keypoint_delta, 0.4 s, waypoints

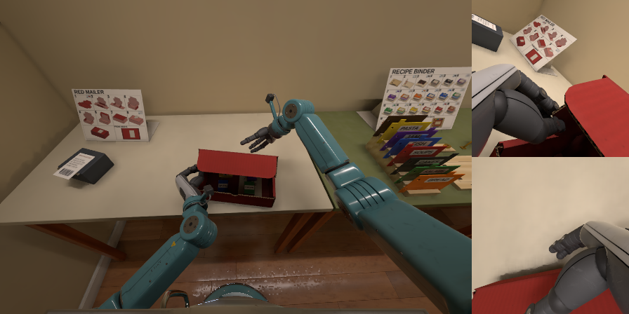R 48 441 456, -85 51 -15, 37 77 52, 96, tips 15 -9 124, 21 102 126, 4 102 126. L -123 446 349, 31 27 91, 95 0 -33, 0, tips 16 -39 124, 22 -51 126, 5 -51 124. Base. Head 0 48. Camera 566, 0 74 67, 100 0 0

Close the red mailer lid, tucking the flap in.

R482518496500506505498498500t500500500i500501500m500500500 L500502501505502497497502500t504463479i496527485m500507497 B500500500 E499500
